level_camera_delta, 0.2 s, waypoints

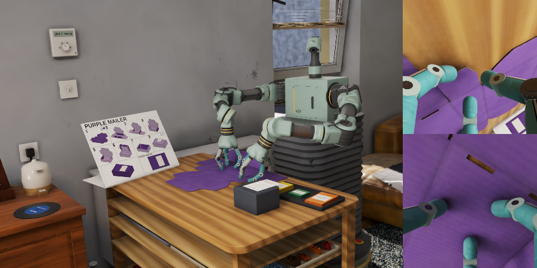R 95 551 1937, -1 100 -1, 81 1 58, 55, tips 0 -38 145, 31 18 144, -28 17 144. L 148 531 1707, -52 84 12, -58 -25 -78, 33, tips 0 23 146, 25 -11 148, -20 -11 146. Base. Camera 1312, -1 20 98, 100 6 0

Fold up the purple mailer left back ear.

R501517502500500499514t500496502i506503503m492504503 L492479509509502512487t500501500i491499499m500500500 B500500500
